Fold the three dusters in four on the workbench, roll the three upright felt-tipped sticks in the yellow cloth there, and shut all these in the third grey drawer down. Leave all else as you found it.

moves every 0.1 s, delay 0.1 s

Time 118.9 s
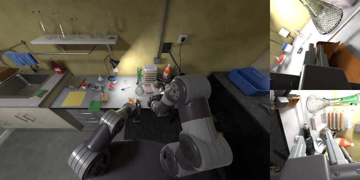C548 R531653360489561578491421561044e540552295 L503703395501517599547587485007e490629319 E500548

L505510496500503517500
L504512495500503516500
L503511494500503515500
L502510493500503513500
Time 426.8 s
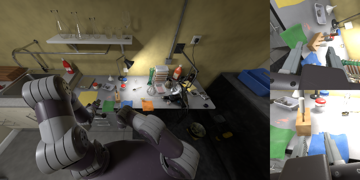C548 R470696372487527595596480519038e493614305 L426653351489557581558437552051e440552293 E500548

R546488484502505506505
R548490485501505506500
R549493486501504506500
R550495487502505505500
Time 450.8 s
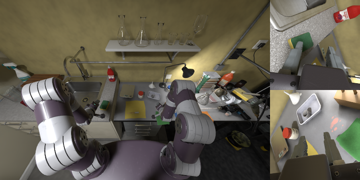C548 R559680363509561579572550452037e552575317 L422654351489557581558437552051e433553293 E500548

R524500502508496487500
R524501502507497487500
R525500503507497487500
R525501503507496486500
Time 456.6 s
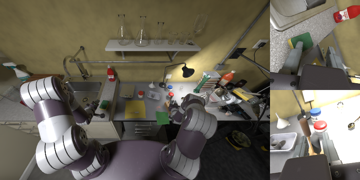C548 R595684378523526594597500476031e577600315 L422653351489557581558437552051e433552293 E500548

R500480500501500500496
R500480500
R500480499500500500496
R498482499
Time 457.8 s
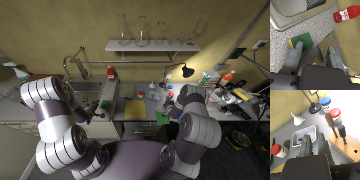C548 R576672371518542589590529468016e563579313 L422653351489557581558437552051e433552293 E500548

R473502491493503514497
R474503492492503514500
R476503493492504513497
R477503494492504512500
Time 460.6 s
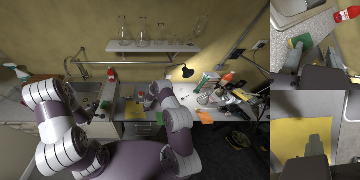C548 R523706362488599504509505401000e534586329 L422655351489557581558437552051e434554292 E500548

R489520499497505509500
R489519499497505508500
R494517499499503505500
R499514499500501502500
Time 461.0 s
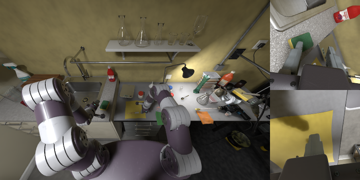C548 R518715361476597500501500400000e535597331 L422655351489557581558437552051e434554292 E500548

R501511499
R501508500
R501505499
R501502499
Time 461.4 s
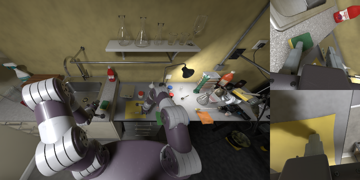C548 R517721361474597499500499400000e536602332 L422655350489557581558437552051e434554292 E500548

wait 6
R501499499
hold
hold
R501487500501500500526
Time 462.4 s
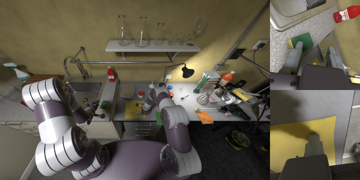C548 R517721361474597500500500400000e536603332 L422655351489557581558437552051e434554292 E500548

R502474500502499498527
R505470500504497495500
R509473499505494491500
R515473500506493489500
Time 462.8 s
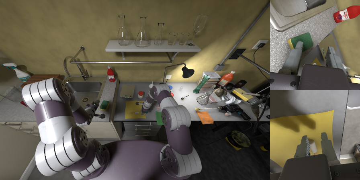C548 R518713361478597503502503400027e535594330 L422655350489557581558437552051e434554292 E500548

R520474501506494489503
R525476502506494489500
R527478502507494490500
R519484501506495494500
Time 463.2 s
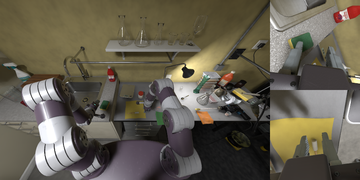C548 R527702362493599510513511402030e535581327 L422655351489557581558437552051e434554292 E500548

R510490500505496497500
R508491500507495499500
R510490500509494499503
R511488501510493499500
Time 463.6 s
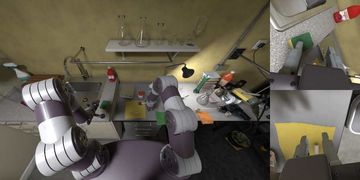C548 R532696363497598520521520404030e537576324 L422655351489557581558437552051e434554292 E500548

R512488500510493498500
R513488500511494497500
R514488500512493497500
R513489500511494497500
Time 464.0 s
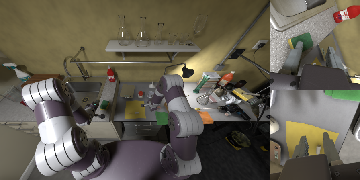C548 R537691363497594535532534411033e540571321 L422655351489557581558437552051e434554293 E500548

R511491499508495497500
R509493499506496497500
R509494499507496497503
R512492499509495495500
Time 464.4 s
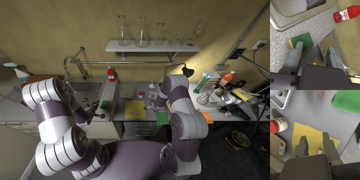C548 R542688363498588547541544420033e543569319 L422655351489557581558437552051e433554293 E500548

R515490499511494493500
R516490498511495493500
R517491498511495492500
R517493498510495491500
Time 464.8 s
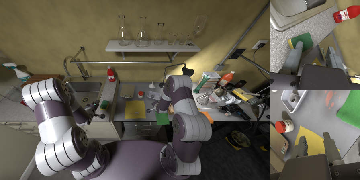C548 R548684363501580560551551431036e547569317 L422655351489557581558437552051e434554293 E500548

R516494499509496492500
R509497498505498496500
hold
hold
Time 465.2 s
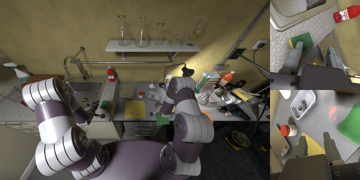C548 R554682363505572569560553440036e550571317 L422655351489557581558437552051e433554293 E500548

R500499499
hold
R501499499501500499500
R504499499502498497500
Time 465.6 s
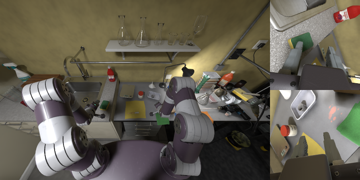C548 R554682363506572569560553440036e550571317 L422655351489557581558437552051e434554293 E500548

R508499499503497495500
R512498500506496493500
R516498500507495491500
R519499499508494488500
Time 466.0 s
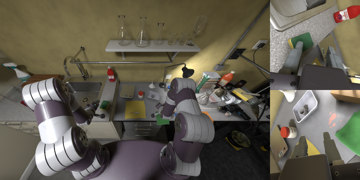C548 R558681363508567574568550447036e552573317 L422655351489557581558437552051e434554293 E500548

R521500500509493487500
R522500501510493487500
R522500500509494487500
R522499500509494487500
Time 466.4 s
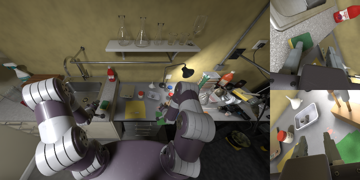C548 R567681363512555583582542461036e559580318 L422655351489557581558437552051e433554293 E500548

R523500500509494487500
R524501500509495487500
R524501501507496486500
R525503502506498484500
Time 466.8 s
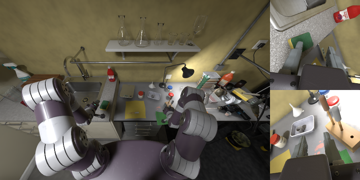C548 R577682364514541590592528473036e570588317 L422655351489557581558437552051e433554293 E500548

R525504502506499484500
R524504502505500485500
R522504502504500487500
R517503502503500490500
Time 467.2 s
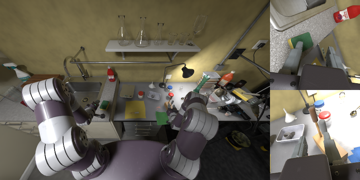C548 R588684365521530593597508476036e577597316 L422655351489557581558437552051e433554293 E500548

R511502501502500493500
R505500500
hold
R500499499
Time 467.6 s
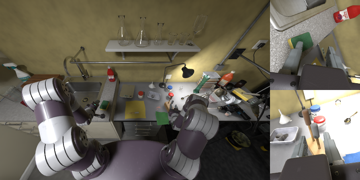C548 R592685366523526594597500476036e580601315 L422655351489557581558437552051e433554293 E500548

hold
R500499499501500500500
hold
R500500501
R501500504
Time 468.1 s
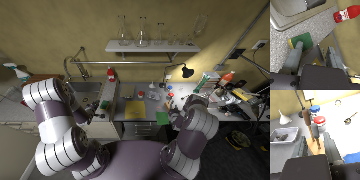C548 R592685366523526594597500476036e581601315 L422655351489557581558437552051e433554293 E500548

R502501507
R503502511500500500497
R503504513
R503504515
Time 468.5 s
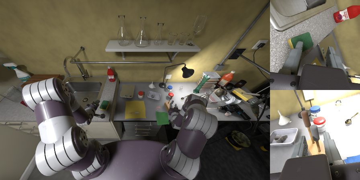C548 R593686369523526594597500476033e580602316 L422655351489557581558437552051e433554293 E500548

R504503515
R504503513
R502502511
R501502508
